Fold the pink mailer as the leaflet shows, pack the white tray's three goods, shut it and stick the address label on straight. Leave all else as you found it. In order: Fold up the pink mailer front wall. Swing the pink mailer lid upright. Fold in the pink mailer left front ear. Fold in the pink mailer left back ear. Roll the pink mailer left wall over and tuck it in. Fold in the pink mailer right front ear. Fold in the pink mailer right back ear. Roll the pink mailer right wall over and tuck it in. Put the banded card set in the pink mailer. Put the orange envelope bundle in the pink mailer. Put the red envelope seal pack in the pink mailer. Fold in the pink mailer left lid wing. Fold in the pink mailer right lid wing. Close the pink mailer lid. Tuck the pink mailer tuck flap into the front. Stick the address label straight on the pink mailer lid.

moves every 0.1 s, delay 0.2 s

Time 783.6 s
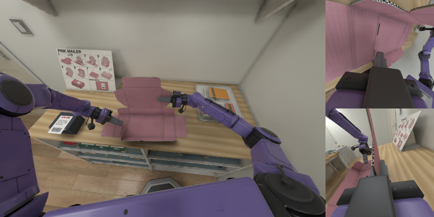C553 R492622362400501507507507600006e600612293 L436648334574567497567426500000e411545287 E492552

L466504543519499500500e481528501
L475503549517499500500e489532504
L487501556515499500500e496539509
L497501557514499500500e505541512
L507501553512499500500
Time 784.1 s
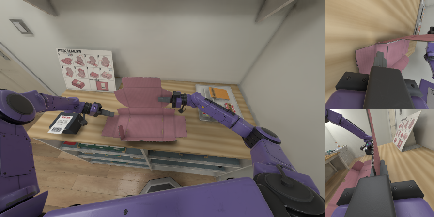C553 R492622362400501507507507600006e600612293 L418650355575564519566429476000e402561288 E492552

L520504541509499500500
L537508522
L541509500
L523504474
L502497456
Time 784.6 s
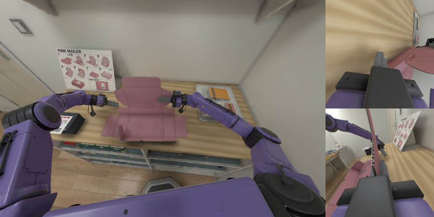C553 R492622362400501507507507600006e600612293 L423651373575561527566433467000e407572292 E492552

L496494449e486456483
L505494451e491462485
L517495458e498468488
L527497466500501500500
L534498474
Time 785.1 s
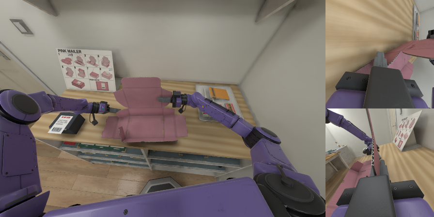C553 R492622362400501506506507600006e600612294 L429652357574560529567433467000e404556288 E492552

L538498483
L537499492
L535500501
L533501509e517501509
L531502516
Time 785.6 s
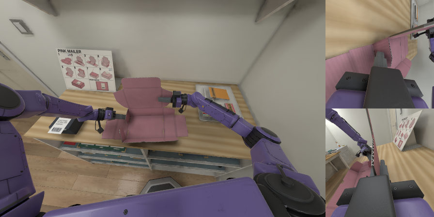C553 R492622362400501506506507600006e600612294 L444650346574560529567434466000e407546285 E492552

L526502521
L519502521
L511501514
L496500502
L474498486
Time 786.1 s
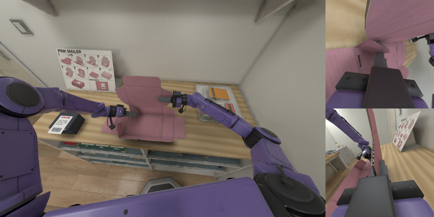C553 R492622362400500507507507599006e599612293 L456651353575560528566433466000e413549289 E492552

L454497476499500500500e479490486
L443497474495499502500e481489486
L439498479490499504500e490491491
L438499485485499507500e497495496
L436500489482498509500e501500501
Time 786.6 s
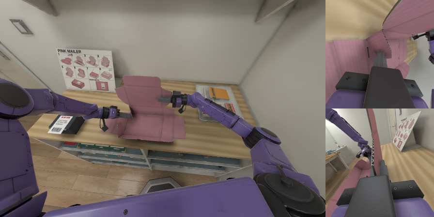C553 R492622362400500507507507600006e600612293 L444651348574561527567433468000e408547286 E492552

L436500491480498510500e502505503
L435499491480498510500e500510505
L435499490479498510500e497516506
L443499491482498509500
L464500494488499506500
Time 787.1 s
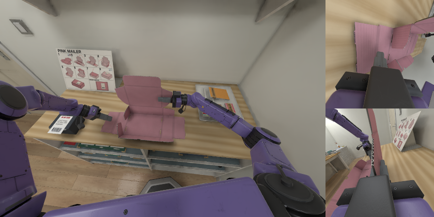C553 R492622362400500507507507599006e599612293 L415650342565575511576436487000e407547286 E492552

hold
hold
hold
hold
R505498499500500503500 L500503500
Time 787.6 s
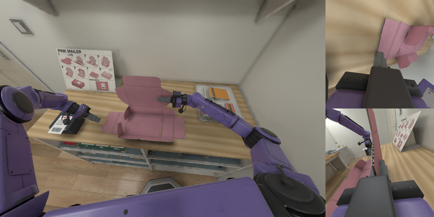C553 R492622362400500507507507599006e600612293 L400650339559581499581441499000e405552287 E492552

R509495499500500507500 L501506500
R513493499500500510500 L502508500
R513493500501500510500 L502508500
R509495500501500507500 L502508500
L504507500500500499500
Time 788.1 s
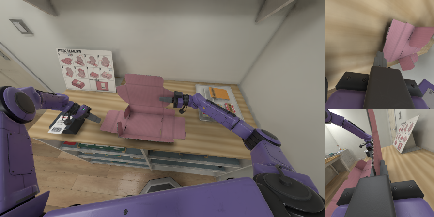C553 R495621361400494507506508599006e600614292 L401652339559581499581441499000e405553288 E492552

R501499500 L517505500500500492500
L530501499500500486500
R498501500500500499500 L527494499500500487500
R495502500500500497500 L514486500
R493503500500500495500 L505482500
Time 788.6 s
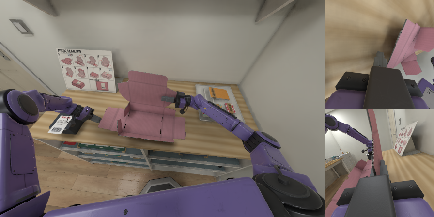C553 R497620362401488507506508600006e600615290 L406655339565576499576435499000e404556288 E492552

R492503500501500495500 L505481500e506485497
R492504500501500494500 L511480499e509481497
R492505499500500494500 L517476500e512477496
R494503500500500494500 L525472499e514472494
R495503499500500495500 L532469499e518469493
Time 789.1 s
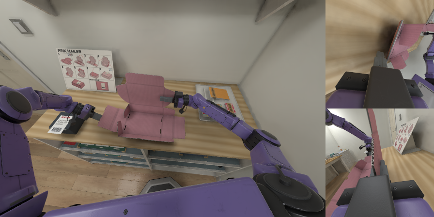C553 R494621362400495507507507600006e600613292 L412646339569572499572431499000e406549286 E492552

L542469499e522468492
L550471499e526469492
L557480498e529474494
L558489499500500500510e529481497
R499500498502500500500 L549501503500500503500e530490501
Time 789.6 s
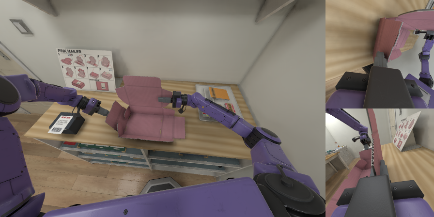C553 R492622362400500507507507600006e600612293 L427634339569572499572431499000e414538283 E492552

R499500496504500500500 L536509506500500507521
R499500494505500500500 L520512506500500512500
R499499494505500500500 L508511503500499514533
R498499494505500500500 L501511501501499516500
R498499494506500500500 L498511501501500516534
